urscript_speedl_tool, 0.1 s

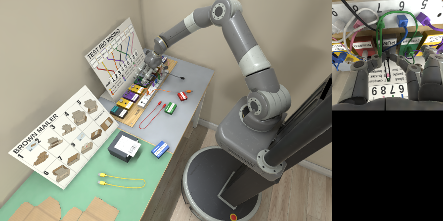R -122 909 967, -38 91 13, -53 -10 -84, 5, tips 0 -15 176, 30 95 176, 0 13 178, -30 96 176. Base. Camera 1777, 0 82 58, 100 0 0

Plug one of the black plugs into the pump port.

speedl(in_tool([0.006, -0.002, 0.016, -0.03, -0.04, 0.01]), a=5)
rq_move(255)
set_thumb([0.000, 0.000, 0.000])
set_index([0.000, 0.000, 0.000])
set_middle([0.000, 0.000, 0.000])
set_ring([0.000, 0.000, 0.000])
set_base([0.000, 0.000, 0.00])
